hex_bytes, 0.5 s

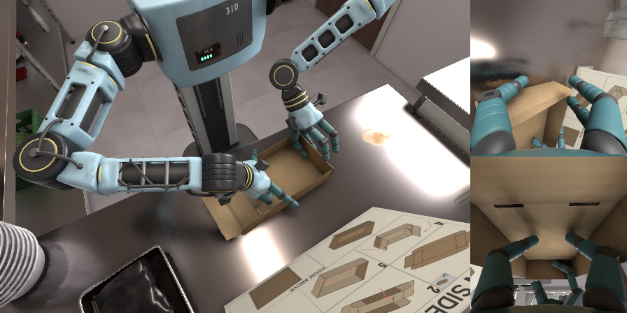R 46 591 268, 48 83 29, -52 0 86, 38, tips 15 -22 129, 19 32 129, -19 88 118, -19 -89 117. L 180 572 342, 43 71 -57, 49 -71 -51, 59, tips 19 37 131, 19 -38 131, -19 -39 131, -19 38 131. Base. Camera 617, -6 86 50, 100 7 0

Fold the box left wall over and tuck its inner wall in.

8047FF7FE7FE7F9802A5180080080080080080080080080080080080080E7FC81B88D81B84F78C800800800800800800800812807800800800800800800
